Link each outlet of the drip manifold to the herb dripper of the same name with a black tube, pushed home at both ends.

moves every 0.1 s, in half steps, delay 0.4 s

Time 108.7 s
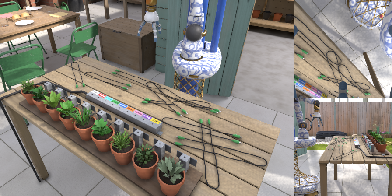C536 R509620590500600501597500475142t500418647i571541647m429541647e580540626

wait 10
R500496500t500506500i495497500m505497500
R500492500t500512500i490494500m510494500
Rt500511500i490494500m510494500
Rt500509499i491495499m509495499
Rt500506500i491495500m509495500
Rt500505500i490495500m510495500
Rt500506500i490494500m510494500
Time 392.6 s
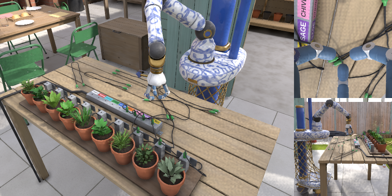C536 R512658473500600500583500556025t500479633i517510633m483510633e515554543

R524514503500578500500
R522516504500580500500
R521516502499580498500e521488478
R521520502499580498500e520492476
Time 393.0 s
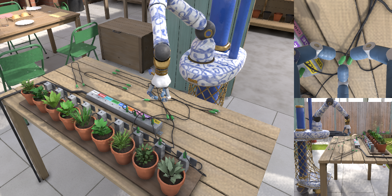C536 R518661474500600500600500498026t500479633i518510633m482511633e520548538

R520524503500576500500e519494472
R514524502500554500500e511500475
R508522501500528500500e504504482
R504514502e500504490
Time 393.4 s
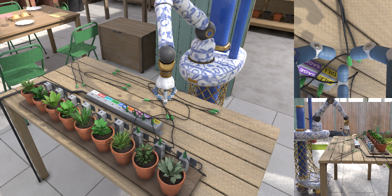C536 R523664474500600500581500441026t500479633i518510633m482511633e525544533

Re500502497
hold
hold
R497500495t500503500i498499500m502499500
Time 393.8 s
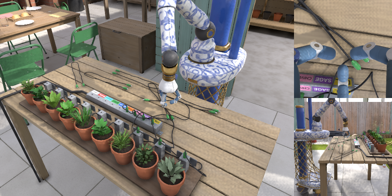C536 R526669475500600500551500414026t500479633i518510633m482511633e528544527

R495504489t500504499i496498498m504498498
R494512485499496498500t500510494i487492491m513493491
R493518483499494498500t500502499i497498499m503498499
R492522486500494500500t500507497i491495495m509495495
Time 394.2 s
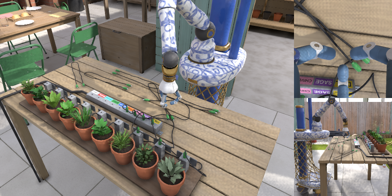C536 R526670475500600500550500413026t500479633i518510633m482511633e528544527

R493524487t500495504i506504505m494503505
R496528491500496500500t500496503
R498528494
R498520497
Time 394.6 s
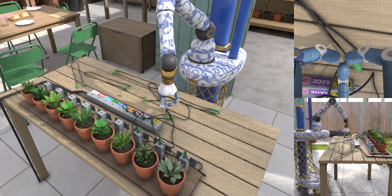C536 R525673472501600500552500415008t500487629i510505628m490506628e526548525

R499510498
R501504494
R503502488
R503500483
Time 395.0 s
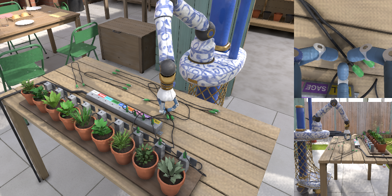C536 R524679470501600500555500416019t500483633i515509632m485509632e524553521

R501498484
R502498486
R502500489
hold
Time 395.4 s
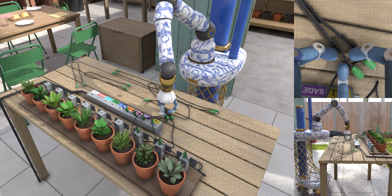C536 R524680468501600500555500416020t500482633i515509633m484509632e524554519

R500500497
hold
hold
hold
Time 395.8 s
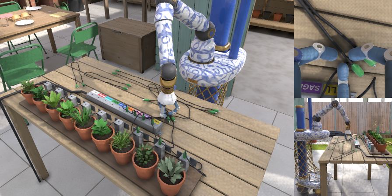C536 R524680465500600500555500416020t500482633i515509633m484509632e524555518

R502500496
R503500493
R503500493
hold
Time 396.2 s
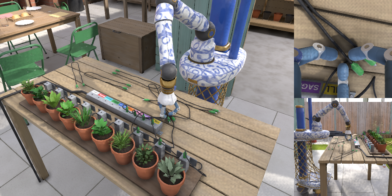C536 R524680465500600500555500416020t500482633i515509633m484509632e524555518

R500500500
hold
Rt500504500i498498500m502499500
Rt500506500i496497500m504498500
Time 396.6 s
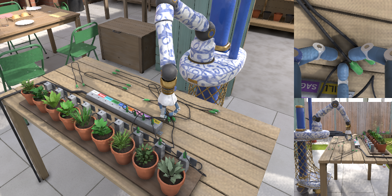C536 R524680464500600500555500416020t500482633i515509633m484509632e524555517

Ri496497500
Rt500505500i495498500m504498500
Rt500505500i495498500m504498500
Rt500505500i495497500m504498500
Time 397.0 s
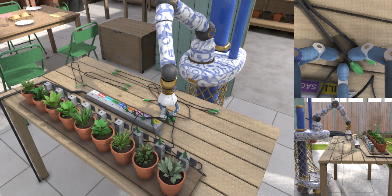C536 R524680464500600500555500416019t500483633i515509633m485509632e524555517

Rt500505499i495497499m504498500
Rt500506499i495496499m504497500
Rt500506499i494496499m505497500
Rt500501499i498498498m506497499
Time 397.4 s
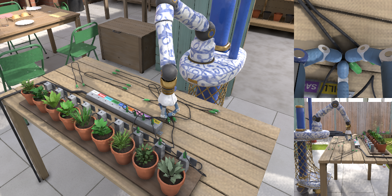C536 R524680464500600500555500416007t500490633i510506633m489506632e524555517

Rt500503498i496497497m503498498
Rt500506496i493495494m506497495
Rt500509495i489494492m508495493
Rt500509494i488493491m509495492
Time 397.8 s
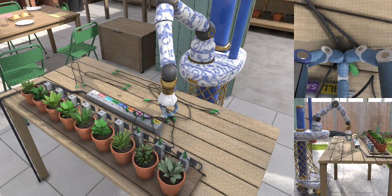C536 R524680464500600500555500416002t500493635i508506635m491505634e524555517

R500498500
R500492500
R502484499
R500474500
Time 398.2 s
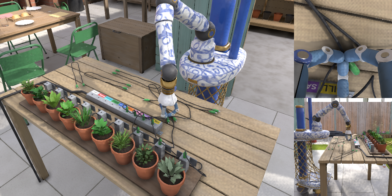C536 R524680464500600500555500416000t500494634i508506635m492504634e524555517

R500464500
R500456503
R499458506
R500474503
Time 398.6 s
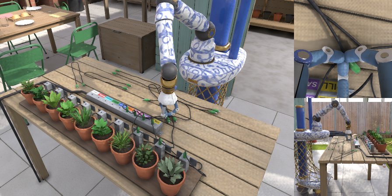C536 R525679464500600500555500416000t500494634i508506635m492505634e524554517

hold
hold
hold
hold
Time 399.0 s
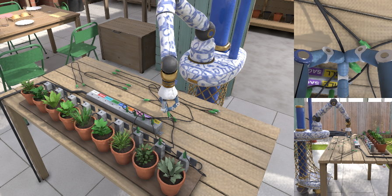C536 R524669464500600500555500416000t500494634i507506635m492505634e527549522

R494478502498496501500
R487456502495490503500
R470440507491472511500
R453432509487452519500
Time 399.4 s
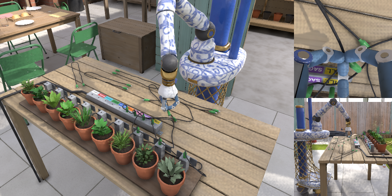C536 R524669464500600500555500416000t500494634i507506635m492505634e527549522

R441434513486442525500
R434444515487438529500e514468561
R429456514489438533500e512474555
R426462514491440536500e514478547
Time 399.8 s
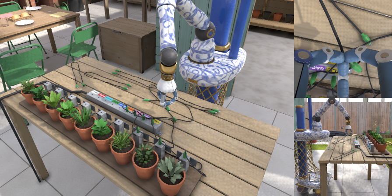C536 R521661465496600496563499423000t500494634i507506635m492505634e529544528

R426468514494440539500e515482538
R423474513496442542500e514484529
R422480514497444544500
R422484514499446547500e510492510
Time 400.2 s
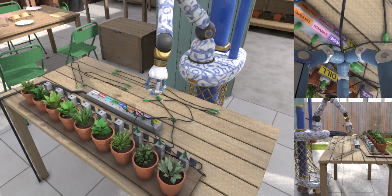C536 R504647468479595479592513463000t500494634i507506635m492505634e533535543

R426490514502448548500e486508522
R426496514505450548500e455532547
R422504514507454551500
R421508513508456556500
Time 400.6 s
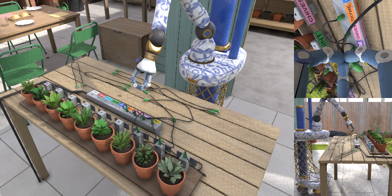C536 R489642470464587465592538500000t500494634i507506635m492505634e535533548

R421518510508458559500
R422530512510460559500
R429550511511466556500
R437566511510472552500
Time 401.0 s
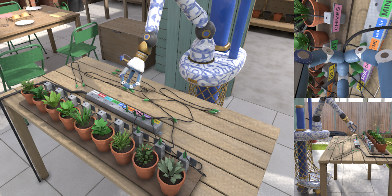C536 R472641473451573452566567534000t500494634i507506635m492505634e527539556

R457564506506484535500
R481548501
R496528501
hold
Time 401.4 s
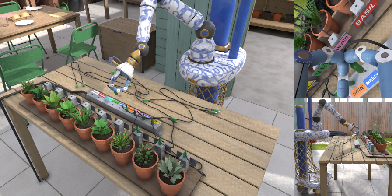C536 R456647475440555442520581555000t500494634i507506635m493505634e513558569

hold
hold
hold
hold
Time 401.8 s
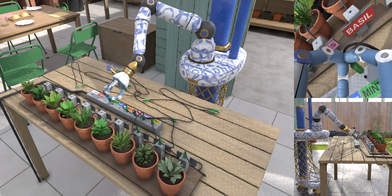C536 R450658476437547438503581559000t500494634i507506635m493505634e506573572

hold
hold
hold
R503502500
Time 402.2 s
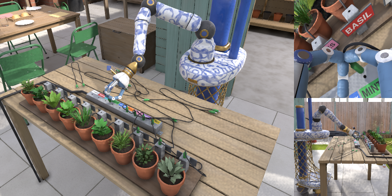C536 R450658476437547439503581558000t500494634i507506635m493505634e506573572

R506504501
R507508503
R506508501
R503510500
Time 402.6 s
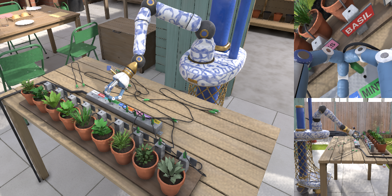C536 R450658476437547439504581558000t500494634i507506635m493505634e506573572

R502510499
R502510499
R503508498
R500508497
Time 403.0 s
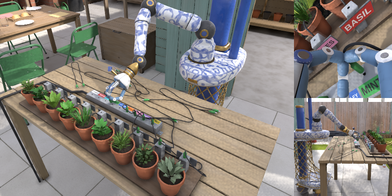C536 R451660476437547439503581558000t500494634i507506635m493505634e505575573

R500508497
R500498500m509495493
hold
hold
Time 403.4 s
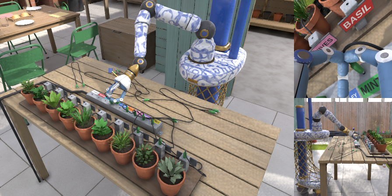C536 R452661476437547439503581558000t500494634i507506635m493504633e505576572

hold
hold
R501500502
hold
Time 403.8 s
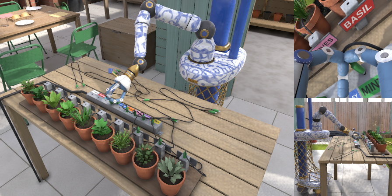C536 R451662476437547439504581558000t500494634i507505635m493504633e505576572

R501502502
hold
R498504501
hold
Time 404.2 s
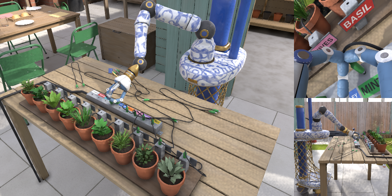C536 R452662476437547439504581558000t500494634i507505635m493504633e505576572

R501502502
hold
hold
R501502502511500487500
R502504503521502478500t500507495i491494493m508496495
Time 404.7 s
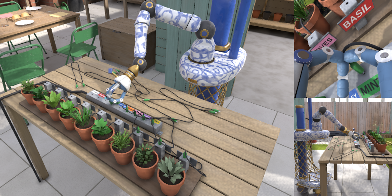C536 R451662476437547439503581558000t500494634i507505635m493504633e505577572

R503502505525504473500i492494493m507496495
R502502506525504473500t500506496i492495494m506497496
R502504506525504473500i493495494
R503502505525504473500i493496495m505498497
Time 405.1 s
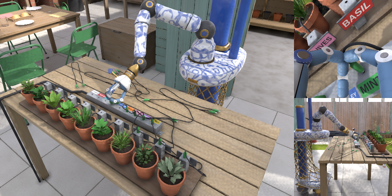C536 R452662476438551440506579561000t500494634i507505635m493504633e505573571

R504500502525504473500m504498497
R501500502525504473500t500506496
R500498500523504474500
R501500502523504474500
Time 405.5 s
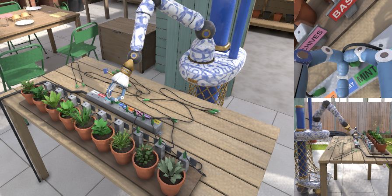C536 R453664478451574454524562575000t500493635i508505635m493504633e515553548

R501506504526504474500i494496495
R501508504526504474500m504498497
R500510503526504474500
R498512501527504473500
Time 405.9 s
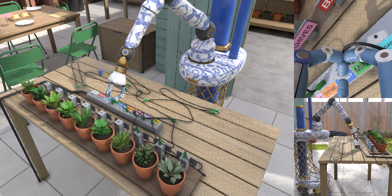C536 R453664479465588466536545582000t500493635i508505635m493504633e525548526

R497512500525504473500
R498514501523502474500
R500512503516502484500
hold
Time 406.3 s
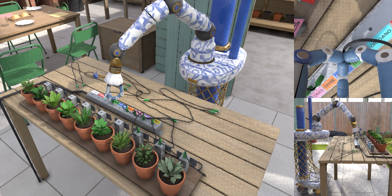C536 R454665480486598486546519587000t500494634i508505635m493504633e528559507

hold
Rt500505497
hold
hold
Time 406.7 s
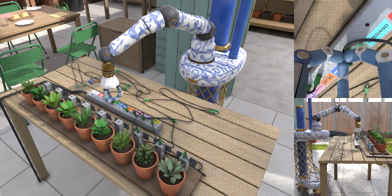C536 R454666480501600500549500587000t500494634i508505635m493504633e525569504

hold
hold
R500504503
R497500502t500507496i491494494m506496496
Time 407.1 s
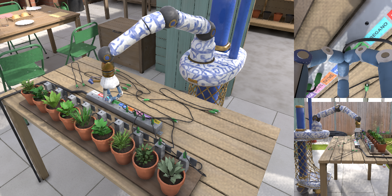C536 R455666480500600500549499587000t500494634i508506634m493505633e525569504

R498494501t500508494i489493492m508495494
R501488504
R503482508t500507495i490493493m507495495
R504480509t500505496i492494495m505497497
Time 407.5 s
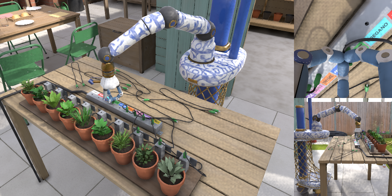C536 R455666481501600500549499587000t500494634i508506635m493505633e525569504

R507480510i493495495m504498497
R507480510
R507482510t500505496
R505488506
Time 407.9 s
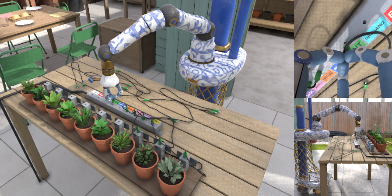C536 R455663482500600500549500587000t500494634i508506635m493504633e526565505

hold
hold
hold
hold
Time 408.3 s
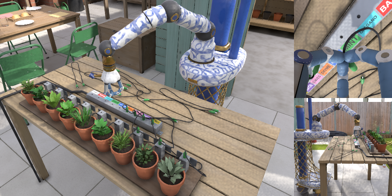C536 R456659483500600500549500587000t500494634i508506635m493504633e527562506

hold
hold
hold
hold
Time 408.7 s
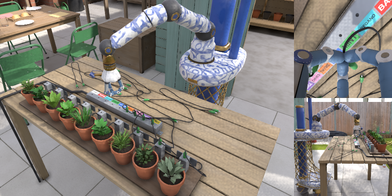C536 R456659484500600500549500587000t500494634i508506635m493503633e528562506

R501498502
R507490510
R516478518500502500500
R533468536500510500500
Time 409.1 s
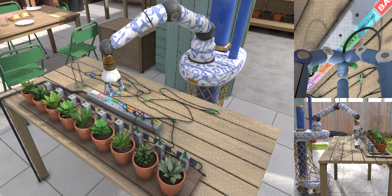C536 R456659484501600500549500587000t500494634i508506635m493503633e527562506

R548468549500520500500
R555490552500526500500
R553516550502530499500t500506496i492494494m505497496
R549542544500530497500i491494494m506497496
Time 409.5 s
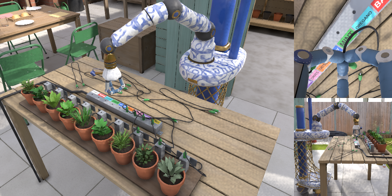C536 R459656486500600500550500586000t500494634i508506635m493503633e531555507

R541560537500526497500t500505496i493495495m504498497
R529574526502520499500
R519576516502514499500
R511558509
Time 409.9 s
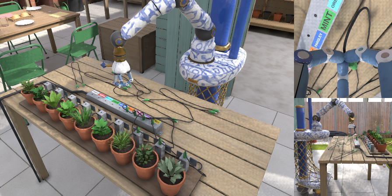C536 R469654496500600500565501576000t500494634i508506635m493503633e537547510

R505540504500502500500t500506496i492494494m505497496
R500530500i493494495m505498497
R494528499t500505496i493495495m504498497
R492528499
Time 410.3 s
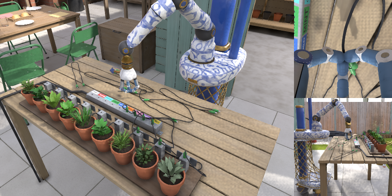C536 R477671503501600500576499565000t500494634i508506635m493503633e535552507

R490524497
R493518497
R494514499
R497512500
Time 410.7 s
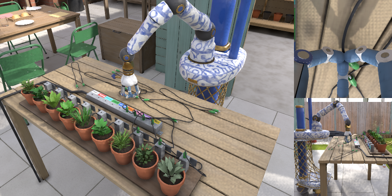C536 R476677503501600500576499564000t500494634i508506635m493503633e532555507

R497510500
hold
Rt500506496i492494494m505497496
Ri491493494m506497496
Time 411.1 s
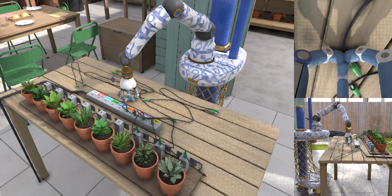C536 R475682502501600500576499564000t500494634i508506635m493503633e530559506

Rt500507495m507496495
Ri490493493
R500504500t500502497i494495495m503498497
R500502500t500494498i502499497m496502499
